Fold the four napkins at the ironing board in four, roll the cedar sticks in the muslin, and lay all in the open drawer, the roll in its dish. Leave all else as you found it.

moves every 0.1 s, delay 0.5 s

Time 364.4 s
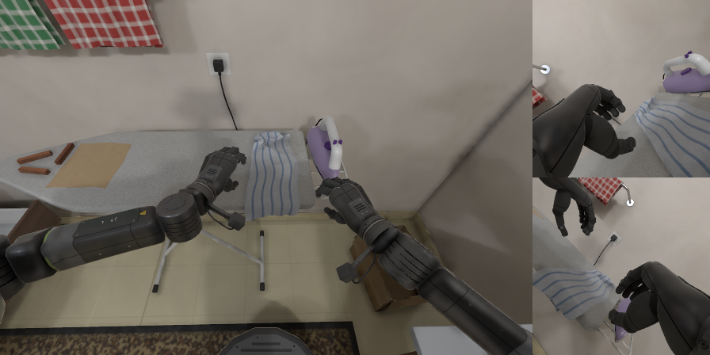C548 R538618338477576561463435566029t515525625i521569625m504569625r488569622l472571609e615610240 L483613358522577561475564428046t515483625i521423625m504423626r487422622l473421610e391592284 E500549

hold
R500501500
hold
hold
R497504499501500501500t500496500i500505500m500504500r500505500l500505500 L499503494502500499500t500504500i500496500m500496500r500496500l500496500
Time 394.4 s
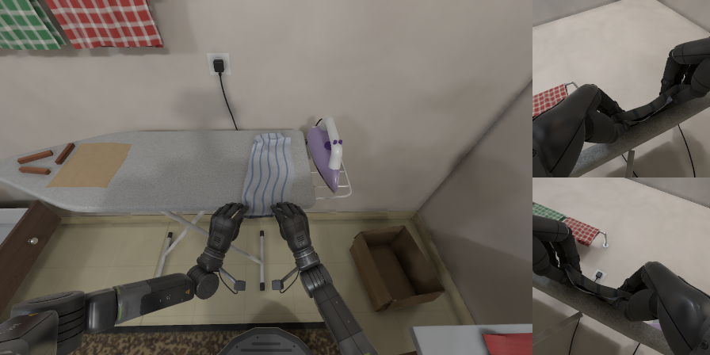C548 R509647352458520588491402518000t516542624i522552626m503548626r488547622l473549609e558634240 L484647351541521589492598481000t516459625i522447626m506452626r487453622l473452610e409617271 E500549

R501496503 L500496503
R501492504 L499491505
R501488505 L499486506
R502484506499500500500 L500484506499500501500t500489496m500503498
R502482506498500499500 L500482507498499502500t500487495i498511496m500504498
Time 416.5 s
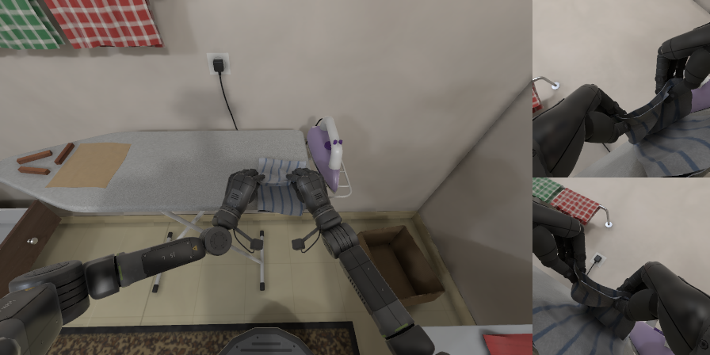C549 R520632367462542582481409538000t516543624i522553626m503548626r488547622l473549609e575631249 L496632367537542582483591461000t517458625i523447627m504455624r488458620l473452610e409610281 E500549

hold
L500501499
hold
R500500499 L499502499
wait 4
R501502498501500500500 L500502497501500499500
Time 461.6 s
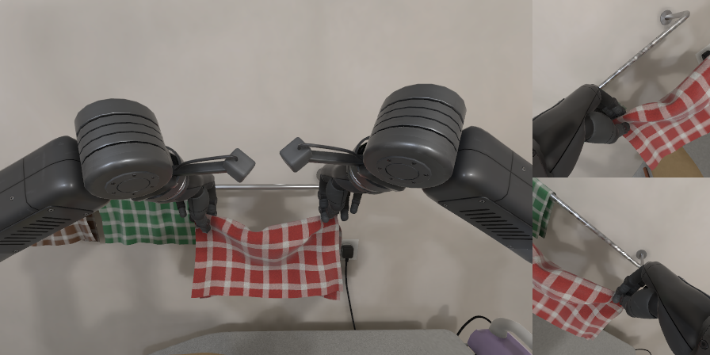C514 R529541345498595532495468595000t512556619i521549623m503561626r488548619l472554610e598544301 L475544345502595532495532406000t516457624i521443626m504443625r487437621l472440609e403542299 E500514

R500527495496500499500 L500528495495500500500
R500528495496500500500 L500528496495500500500
R500529496495500500500 L500529496496500501500
R500530497495500500500 L500529496496500501500
R500530497495500500500 L500530497496500500500
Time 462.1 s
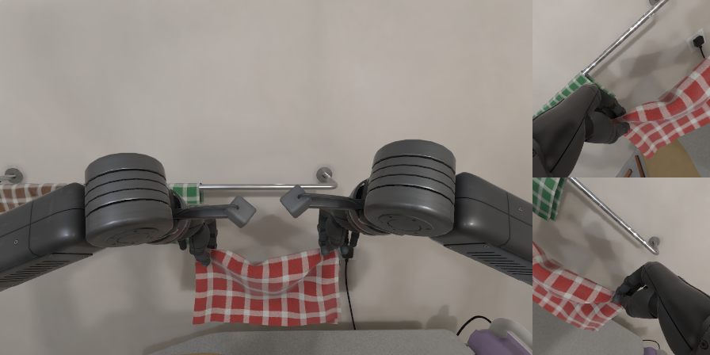C514 R529555342498597526494474596000t512556619i521549623m503561626r488548619l472554610e603548299 L475557342502596526495526404000t516457624i521443626m504443625r487437621l472440609e401548299 E500514

R500530497496500500500 L500530497495500500500
R500530498496500499500 L500531498495500500500
R500531498496500499500 L500531498496500500500
R500530498496500500500 L500529498496500500500e496510498
R500527499496500500500 L500526498497500500500
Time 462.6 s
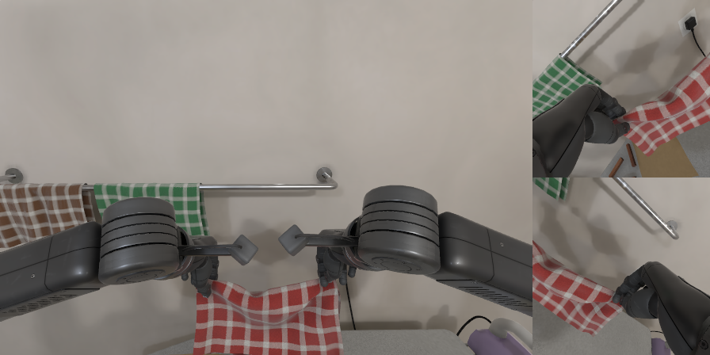C514 R529569340499598518494482598000t512556619i521549623m503561626r488548619l472554610e604555300 L475572340501598518495518402000t516457624i521443626m504443625r487437621l472440609e399555299 E500514

R500521499e503505498 L500521499498500500500
R500515499498500500500 L500516499498500501500
R500508499 L500509499
hold
hold
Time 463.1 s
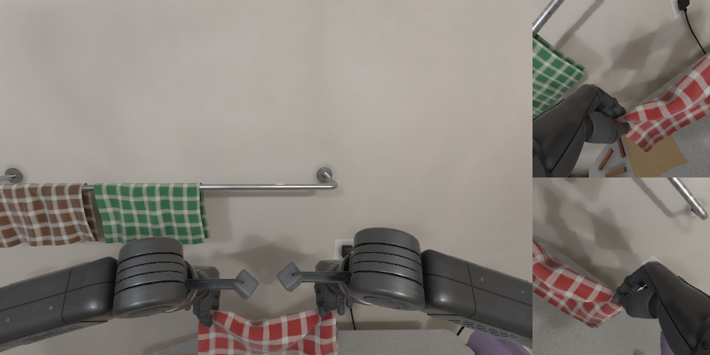C514 R529584339499599511494489599000t512556619i521549623m503561626r488548619l472554610e606563299 L476587339501599510495511401000t516457624i521443626m504443625r487437621l472440609e398563299 E500514

hold
hold
hold
L501500500
hold
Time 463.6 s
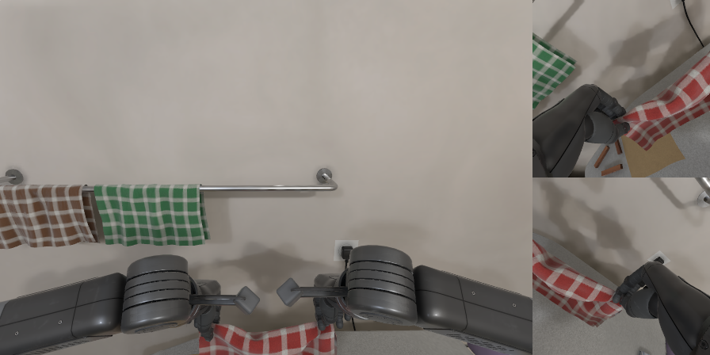C514 R529590340499600508494492599000t512557619i521549623m503561626r488548619l472554610e606566299 L475593339500600508495508400000t516457624i521443626m504443625r487437621l472440609e397566298 E500514

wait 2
E500501
E500516
E500545
E500579
E500604
E500611
E500597
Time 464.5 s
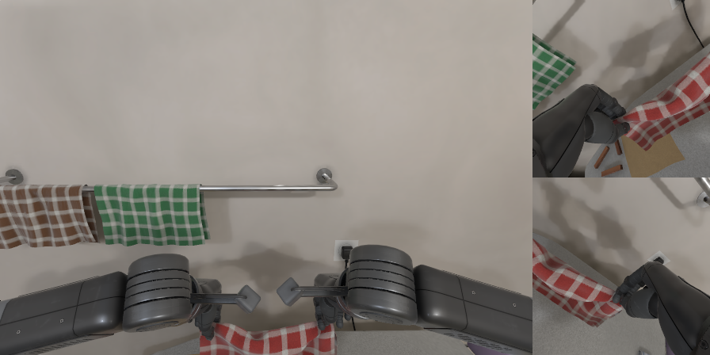C514 R529590340499600508494492599000t512557619i521549623m503561626r488548619l472554610e606566299 L476593339500600508495508400000t516457624i521443626m504443625r487437621l472440609e398566299 E500514

E500565
hold
hold
hold
hold
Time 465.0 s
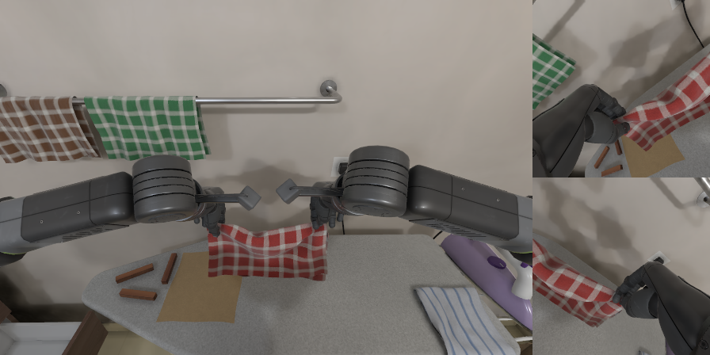C535 R529582342499600508494492599000t512557619i521549623m503561626r488548619l472554610e606558301 L476585342500600508495508400000t516457624i521443626m504443625r487437621l472440609e398558301 E500536

hold
hold
hold
B497495500
B491486500
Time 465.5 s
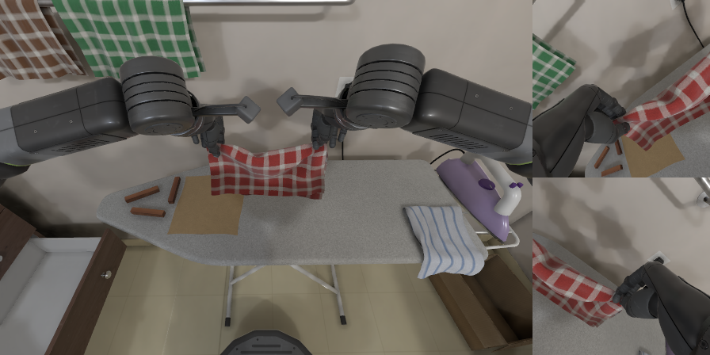C548 R529578345499600508494492599000t512557619i521549623m503561626r488548619l472554610e606554304 L475581345500600508495508400000t516457624i521443626m504443625r487437621l472440609e398554303 E500549

B483475500
B475465499
B469457499
B465450499
L500500499500500500500 B463446499
B462445499
B463446499
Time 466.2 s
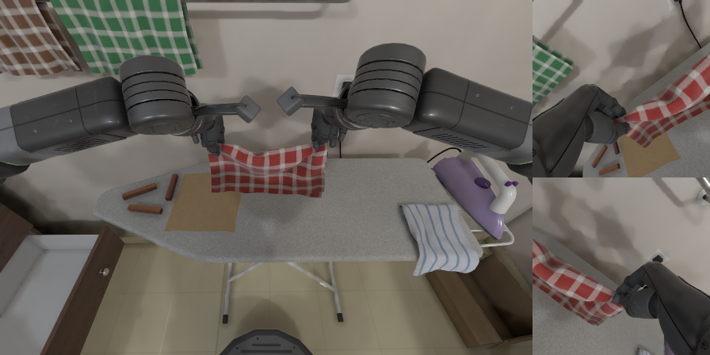C549 R529578344500600508494492599000t512557619i521549623m503561626r488548619l472554610e609554302 L476581344501600508496508400000t516457624i521443626m504443625r487437621l472440609e400554302 E500549

B465449499
B469455499
B474462499
B480472499
B488483499
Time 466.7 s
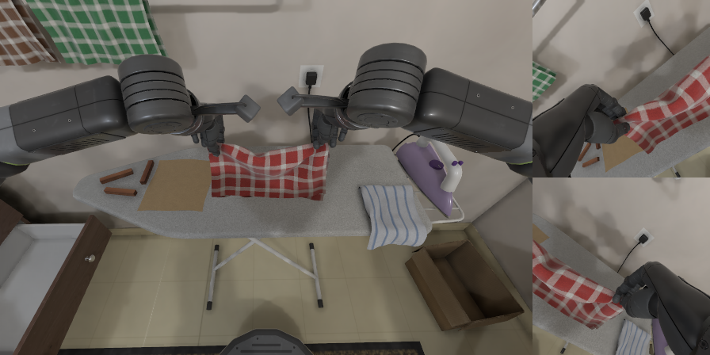C548 R529578345499600509494491599000t512557619i521549623m503561626r488548619l472554610e606554305 L475581345500600508495508400000t516457624i521443626m504443625r487437621l472440609e397554304 E500549

B495493500
hold
hold
hold
hold
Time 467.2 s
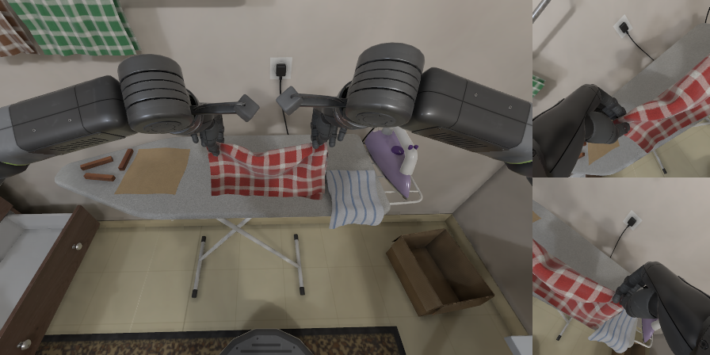C548 R528578345499600509494491599000t512557619i521549623m503561626r488548619l472554610e604554306 L475580345500600508495508400000t516457624i521443626m504443625r487437621l472440609e395554304 E500549

hold
hold
hold
hold
hold
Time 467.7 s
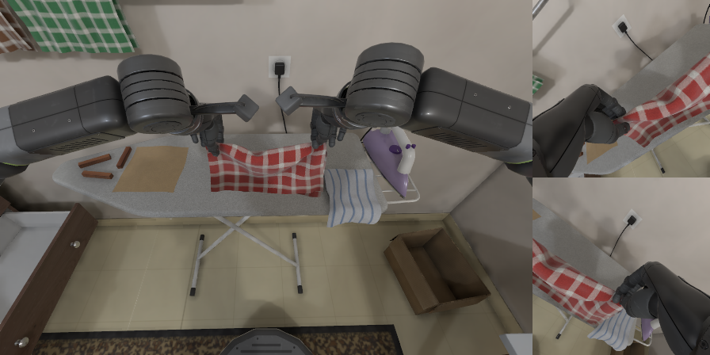C548 R529578345500600508494492599000t512557619i521549623m503561626r488548619l472554610e607554304 L475581345501600508495508400000t516457624i521443626m504443625r487437621l472440609e398554303 E500549

hold
hold
R501506498 L500506498
R501512498499500500500 L500512498
R501519498 L499520498499500500500
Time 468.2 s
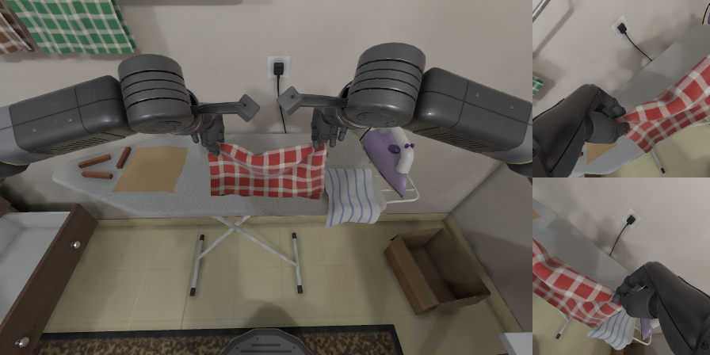C548 R529578345499600508494491599000t512557619i521549623m503561626r488548619l472554610e606554304 L475581345500600508495508400000t516457624i521443626m504443625r487437621l472440609e397554303 E500549

R501524499499500500500 L499525498498500500500
R501529499498500500500 L499530498498500500500
R501530499498500500500 L499531498498500500500
R501531499498500500500 L499532498498500500500
R501530499498500500500 L499531498498499500500
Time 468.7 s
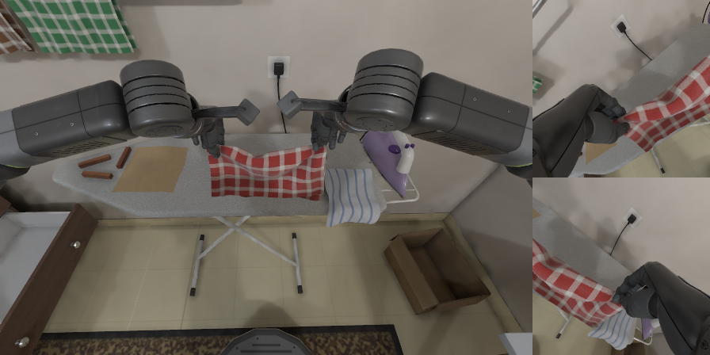C548 R529580345499600508494492599000t512557619i521549623m503561626r488548619l472554610e606556304 L475583345501600508495508400000t516457624i521443626m504443625r487437621l472440609e397555303 E500549

R501530499498500500500 L499531499498499500500e498510497
R500529499498500500500 L499530499498500501500
R500528499498500500500e499508498 L499529499498500501500
R500527500498500499500e499507499 L500528500498500500500
R500527503497500499500e498507500 L500528503497500500500
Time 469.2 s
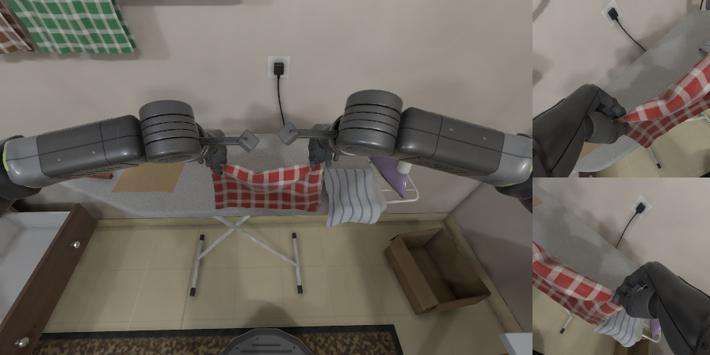C548 R529594344499600505494495600000t512557619i521549623m503561626r488548619l472554610e608563302 L475597344501600504495505400000t516457624i521443626m504443625r487437621l472440609e396563301 E500549

R500526508496500500500 L500526508496500500500
R500524516495500500500 L500526515495500500500
R500523522494500500500 L500525521495500500500
R500522525494500500500 L500522523495500500500
R500520524495500500500 L499519522495500500500
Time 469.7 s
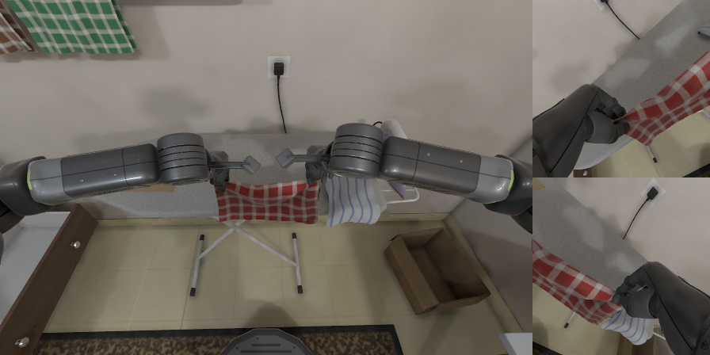C548 R529608344500600501494499600000t512557619i521549623m503561626r488548619l472554610e608569301 L475612344500600500496500400000t516457624i521443626m504443625r487437621l472440609e396569300 E500549

R500518524495500500500 L500517521494500500500
R499516524495500500500 L500515521495500500500
R500514524495500500500 L500512520495500500500
R500512522495500500500 L499510518495500500500e513497509
R500509518 L500507515496500500500e511495508
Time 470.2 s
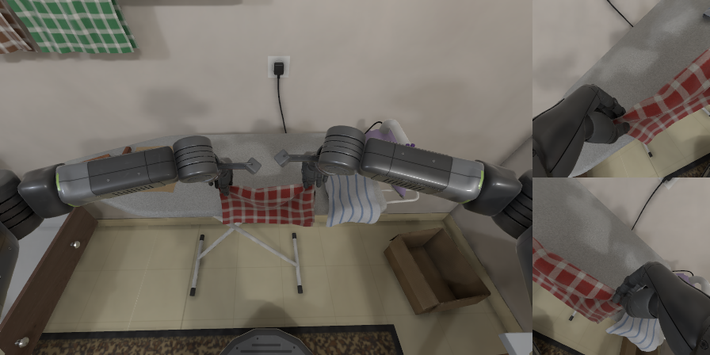C548 R529620353501600491494509599000t512557619i521549623m503561626r488548619l472554610e604573302 L474624352500600492496492400000t516457624i521443626m504443625r487437621l472440609e399574301 E500549

R500506513498500500500 L500505510
R500504506 L501502505
hold
hold
hold
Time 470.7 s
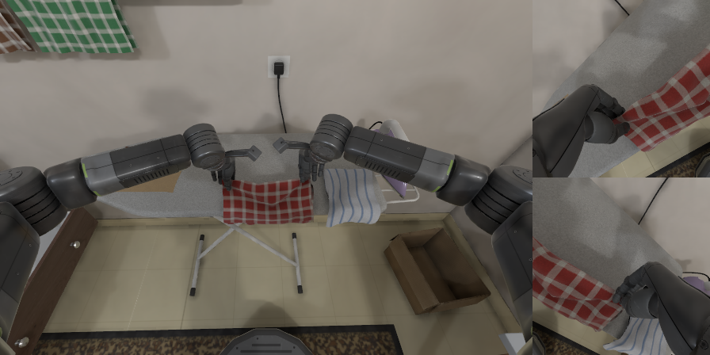C548 R529628365501598481494519598000t512557619i521549623m503561626r488548619l472554610e597575306 L474631362500598481496481402000t516457624i521443626m504443625r487437621l472440609e406575305 E500549

hold
L499501499
hold
hold
R500500499
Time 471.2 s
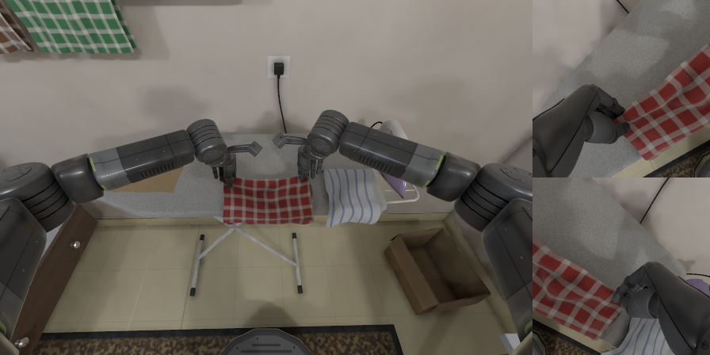C548 R529630368501598479494521598000t512557619i521549623m503561626r488548619l472554610e595575307 L475632365500598480496480402000t516457624i521443626m504443625r487437621l472440609e408575306 E500549

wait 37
R500503501499500499500 L500502501498500501500
R500506504498500499500 L500504502497500501500
R500509506497500500500 L500507504496500500500
R501511508496501500500 L500510506496500500500
R500514509495501500500 L500512507495500500500
R499515509494500499500 L500512507495500501500
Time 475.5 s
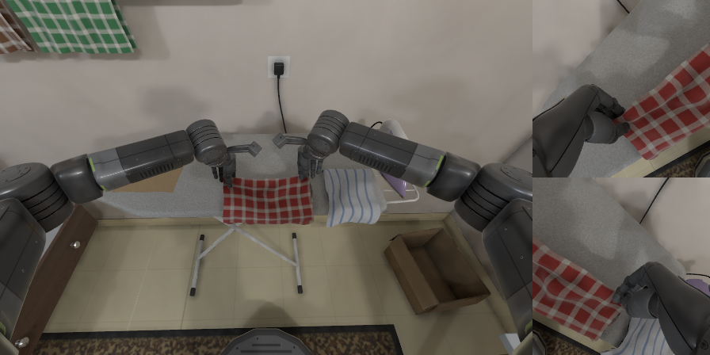C548 R529630368501598479494521598000t512557619i521549623m503561626r488548619l472554610e595575307 L474633365500598480496480402000t516457624i521443626m504443625r487437621l472440609e407575306 E500549

R500517508494500499500 L500513506495499501500
R500517508495500500500 L500513505495500501500
R500516506496500500500 L500513503495500500500
R501514505496500500500e488499505 L500511503496500500500
R501512503 L500509502497500500500
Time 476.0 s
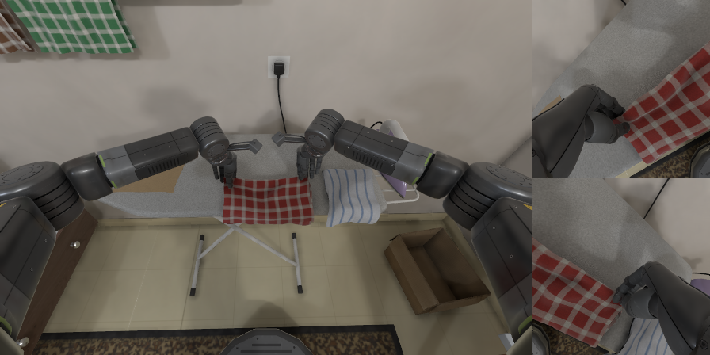C548 R529634372502596473494527596000t512557619i521549623m503561626r488548619l472554610e590577309 L474636367499596473496473404000t516457624i521443626m504443625r487437621l472440609e411576307 E500549

R500509502498500500500 L500507502498500500500
hold
hold
Rm502487494
hold
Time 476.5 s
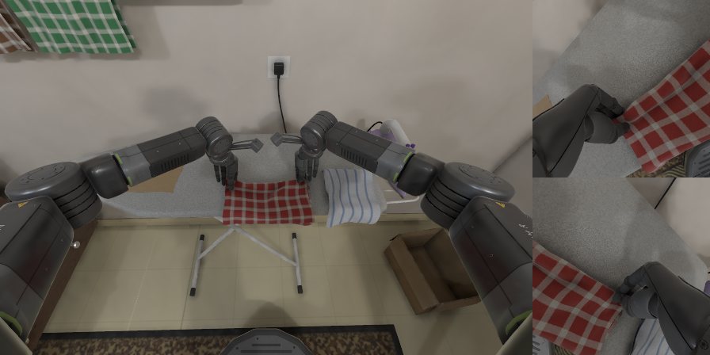C548 R529642375502593464494536593000t512557619i521549623m503561626r488548619l472554610e583579311 L474642370498593464497464407000t516457624i521443626m504443625r487437621l472440609e417578309 E500549

hold
Ri498487493
R500500500t506513492i499493496m501491496r500504501l500503500
R500499500t503490502i499507501m501500498r499513502l500509500
R500499500t502472505i499519503m500506499r499517502l499513500 L500501499
R500499500t503471506m500508500r500513501l500513500
R500499501t504463507i500518504m500507500r500510501
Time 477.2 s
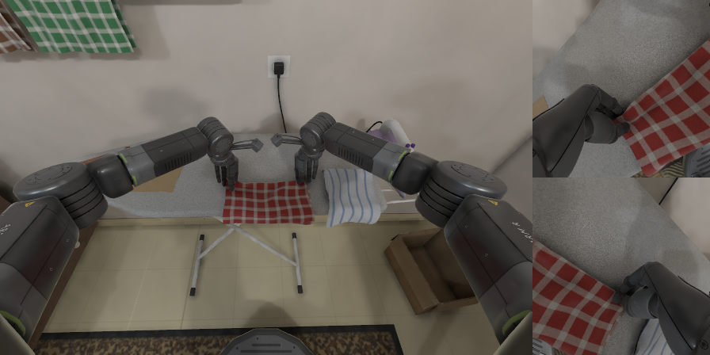C548 R529644376502593462494538592000t513557619i521549623m503561626r488548619l472554610e581579312 L474644370498593462496462407000t516457624i521443626m504443625r487437621l472440609e419578310 E500549

Rt502481502m500503500l501505500
R500499500t499494501r500504500
Rt499502500
hold
hold
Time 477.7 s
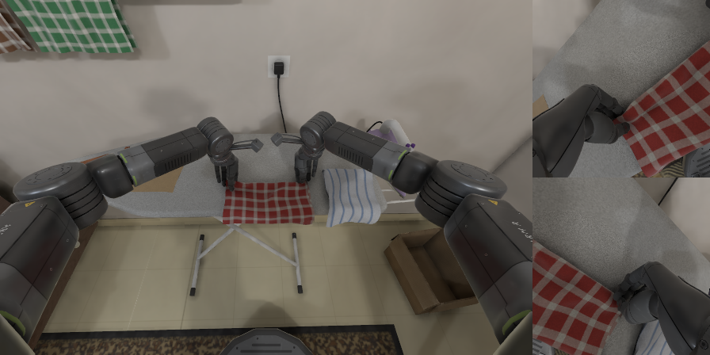C548 R529643376502593462494538592008t514540622i522560624m504566625r487564621l471567610e581578312 L474644370498593462497462407000t516457624i521443626m504443625r487437621l472440609e419578310 E500549

Ri500501500
R500499498501500500500t500496500i500505500m500504500r500504500l500504500
R500494498502500500500t500491500i500509500m500508500r500509500l500509500
R500488498504500500500t500492500m500508500r500508500
R500483498506500500500
R500481496508499500500
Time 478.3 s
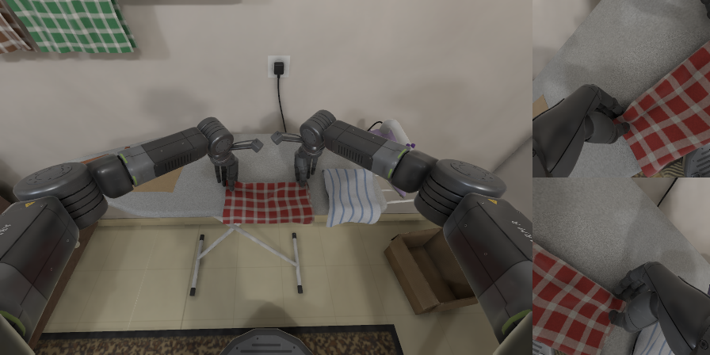C548 R529643377502593462494538592029t515524625i521568626m504569625r488570621l472571610e580578312 L474644370498593462496462407000t516457624i521443626m504443625r487437621l472440609e419578310 E500549

R500479495510498501500
R500479492512498502500
R501479489513497502500
R501480486513497501500
R500482484513497501500
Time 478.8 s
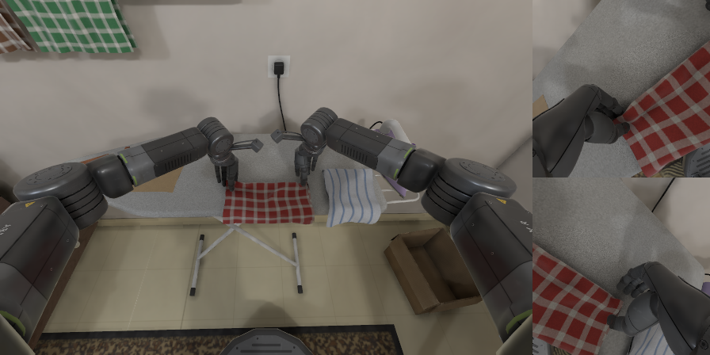C548 R529639376502594467494533594045t515517625i521577626m504577625r488578621l472580610e584577311 L474644370498593462496462407000t516457624i521443626m504443625r487437621l472440609e419578310 E500549

R499485482513497501500
R500488481512497501500e520497488
R500491482510498501500e516497490
R500493485507498501500
R500497489505499501500
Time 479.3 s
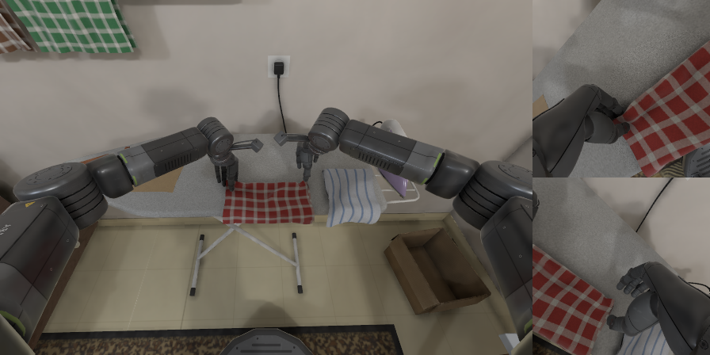C548 R529628373501599488490512599046t515516625i521577626m504578625r488578621l472580610e595575307 L474644370498593462496462407000t516457624i521443626m504443625r487437621l472440609e419578310 E500549

hold
hold
hold
hold
R499500496502499500500t500499500i500501500r500501500
